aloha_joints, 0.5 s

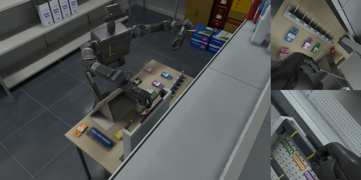R joints 119 26 -107 37 127 -52 -33, 746 -239 350, 30 6 -95, 78 56 28, 2, tips 20 51 119, 23 71 125, 3 65 124, -9 33 67, -19 34 61. L joints 50 81 -17 99 136 -88 116, 408 314 341, 9 -100 3, -14 2 99, 26, tips 15 -26 124, 23 -67 125, 6 -67 125, -10 -40 66, -22 -39 60. Torso joints 231. Base. Camera 1338 -761 1279, -56 42 -71, 61 80 0
[0.867, 1.410, -0.300, 1.720, 2.367, -1.544, 2.024, 0.27, 0.015, -0.026, 0.124, 0.023, -0.067, 0.125, 0.006, -0.067, 0.125, -0.010, -0.040, 0.066, -0.022, -0.039, 0.060, 2.070, 0.462, -1.872, 0.648, 2.218, -0.900, -0.571, 0.02, 0.020, 0.051, 0.119, 0.023, 0.071, 0.125, 0.003, 0.065, 0.124, -0.009, 0.033, 0.067, -0.019, 0.034, 0.061, 0.231, 0.000, 0.000, 0.000]

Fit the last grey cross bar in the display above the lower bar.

[0.866, 1.411, -0.299, 1.720, 2.367, -1.544, 2.023, 0.27, 0.015, -0.026, 0.125, 0.023, -0.067, 0.125, 0.006, -0.067, 0.125, -0.010, -0.040, 0.066, -0.021, -0.039, 0.060, 2.059, 0.473, -1.872, 0.675, 2.208, -0.878, -0.561, 0.00, 0.021, 0.070, 0.107, 0.022, 0.057, 0.122, 0.004, 0.055, 0.119, -0.009, 0.032, 0.068, -0.019, 0.034, 0.060, 0.231, 0.000, 0.000, 0.000]
